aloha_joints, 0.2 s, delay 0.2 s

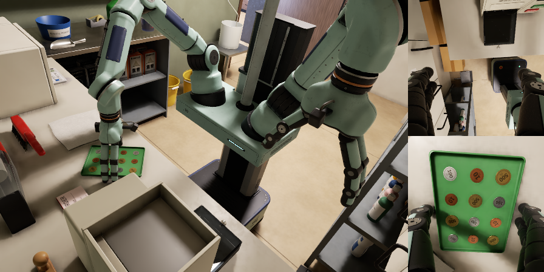R joints -7 45 12 95 -53 61 -24, 608 -87 19, 0 0 -100, 65 76 0, 152, tips 0 -93 176, 15 90 178, -15 90 178. L joints 1 8 -14 75 -54 111 38, 490 478 363, 0 0 -100, 0 -100 0, 152, tips 0 92 177, 15 -91 178, -15 -91 178. Torso joints 475. Camera 929 565 706, -61 -50 -62, -70 70 12
[0.023, 0.142, -0.237, 1.317, -0.937, 1.943, 0.661, 1.00, 0.000, 0.092, 0.177, 0.015, -0.091, 0.178, -0.015, -0.091, 0.178, -0.118, 0.792, 0.217, 1.657, -0.918, 1.068, -0.424, 1.00, 0.000, -0.093, 0.176, 0.015, 0.090, 0.178, -0.015, 0.090, 0.178, 0.475]

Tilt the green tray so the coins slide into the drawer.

[0.023, 0.144, -0.237, 1.315, -0.937, 1.944, 0.660, 1.00, 0.000, 0.092, 0.177, 0.015, -0.091, 0.178, -0.015, -0.091, 0.178, -0.115, 0.798, 0.214, 1.659, -0.919, 1.060, -0.421, 0.95, 0.000, -0.083, 0.176, 0.015, 0.081, 0.178, -0.015, 0.081, 0.178, 0.474]
